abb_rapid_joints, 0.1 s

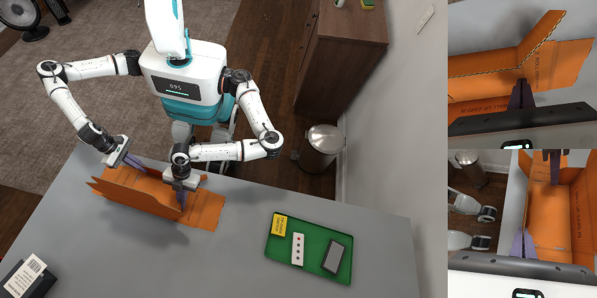R joints 113 43 -114 106 -57 54 -39, 442 -70 38, -1 50 -87, 100 -1 -1, 3. L joints 93 37 -90 107 70 -82 71, 536 137 19, 42 0 -91, 1 100 0, 3. Torso joints 209. Base. Camera 731 399 934, -46 -17 -87, -29 96 -3
T_ROB_R: MoveAbsJ [112.7,43.0,-113.9,106.2,-56.6,53.8,-39.0], vmax, fine, tool0;
T_ROB_R: g_MoveTo 2.7;
T_ROB_L: MoveAbsJ [93.0,37.3,-90.1,107.4,69.5,-82.5,71.1], vmax, fine, tool0;
T_ROB_L: g_MoveTo 2.9;
Set_torso [209.3];
Set_base [0.0,0.0,0.0];

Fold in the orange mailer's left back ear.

T_ROB_R: MoveAbsJ [112.7,42.6,-114.0,106.1,-57.0,53.2,-38.8], vmax, fine, tool0;
T_ROB_R: g_MoveTo 34.7;
T_ROB_L: MoveAbsJ [92.4,37.3,-90.3,106.9,69.9,-81.9,70.3], vmax, fine, tool0;
T_ROB_L: g_MoveTo 0.0;
